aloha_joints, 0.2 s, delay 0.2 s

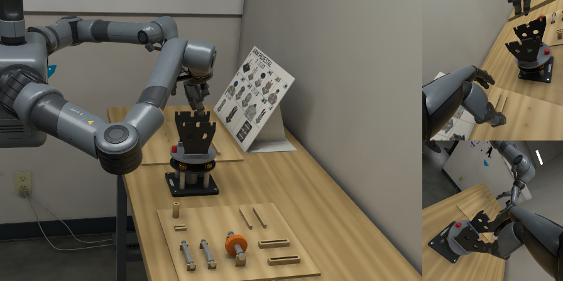R joints 55 59 -30 117 97 -72 -35, 537 -67 1128, 28 9 -96, -7 99 7, 27, tips 17 25 123, 26 69 124, 6 69 125, -13 42 61. L joints 44 80 -33 122 84 -63 13, 557 207 1073, -1 0 -100, -78 63 1, 75, tips 17 -1 123, 28 -92 125, 6 -92 124, -13 -40 67. Torso joints 672. Base. Camera 171 -1664 1723, 23 89 -39, 97 -22 6
[0.766, 1.395, -0.584, 2.130, 1.468, -1.093, 0.225, 0.78, 0.017, -0.001, 0.123, 0.028, -0.092, 0.125, 0.006, -0.092, 0.124, -0.013, -0.040, 0.067, 0.956, 1.028, -0.531, 2.050, 1.701, -1.263, -0.615, 0.28, 0.017, 0.025, 0.123, 0.026, 0.069, 0.124, 0.006, 0.069, 0.125, -0.013, 0.042, 0.061, 0.672, 0.000, 0.000, 0.000]

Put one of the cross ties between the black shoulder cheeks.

[0.766, 1.395, -0.583, 2.131, 1.468, -1.092, 0.225, 0.79, 0.017, -0.001, 0.123, 0.027, -0.093, 0.125, 0.006, -0.093, 0.124, -0.013, -0.040, 0.067, 0.796, 1.151, -0.469, 2.108, 1.629, -1.151, -0.484, 0.29, 0.017, 0.025, 0.123, 0.025, 0.070, 0.124, 0.006, 0.070, 0.125, -0.013, 0.040, 0.066, 0.672, 0.000, 0.000, 0.000]
